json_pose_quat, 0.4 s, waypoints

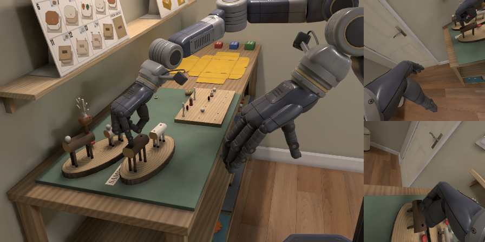R 655 127 120, 8 12 -99, 76 64 14, 0, tips 21 44 80, 18 45 124, 6 44 74, -10 40 66, -22 39 60. L 372 380 235, 0 0 -100, -99 -17 0, 96, tips 15 12 123, 21 -106 124, 4 -106 125, -13 -107 122, -28 -104 102. Base. Camera 475 897 565, 5 -89 -45, -100 -4 -3
{"right": {"position": [0.655, 0.127, 0.120], "rotation": [0.010, 0.419, 0.905, 0.070], "gripper": 0.000, "thumb": [0.021, 0.044, 0.080], "index": [0.018, 0.045, 0.124], "middle": [0.006, 0.044, 0.074], "ring": [-0.010, 0.040, 0.066], "little": [-0.022, 0.039, 0.060]}, "left": {"position": [0.372, 0.380, 0.235], "rotation": [0.001, 0.764, -0.645, 0.001], "gripper": 0.096, "thumb": [0.015, 0.012, 0.123], "index": [0.021, -0.106, 0.124], "middle": [0.004, -0.106, 0.125], "ring": [-0.013, -0.107, 0.122], "little": [-0.028, -0.104, 0.102]}, "base": [0.000, 0.000, 0.000]}

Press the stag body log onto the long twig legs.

{"right": {"position": [0.653, 0.125, 0.091], "rotation": [0.008, 0.419, 0.906, 0.061], "index": [0.017, 0.050, 0.125], "ring": [-0.010, 0.040, 0.067], "little": [-0.022, 0.039, 0.059]}, "left": {"position": [0.373, 0.380, 0.234], "rotation": [0.002, 0.764, -0.645, 0.000]}}
